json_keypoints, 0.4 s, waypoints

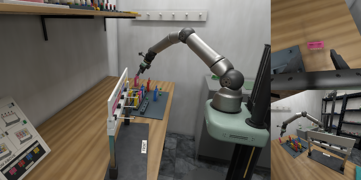R 645 -439 125, 46 -11 -88, -23 -97 0, 72. Base. Camera 306 994 573, 24 -89 -38, -96 -26 1
{"arm": {"points": [589.7, -426.1, 231.0, 656.0, -393.8, 125.7, 635.0, -483.7, 125.3]}, "base": [0.0, 0.0, 0.000]}

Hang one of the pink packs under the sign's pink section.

{"arm": {"points": [620.9, -433.4, 178.6, 687.2, -401.2, 73.3, 666.1, -491.1, 72.9]}, "base": [0.0, 0.1, 0.000]}
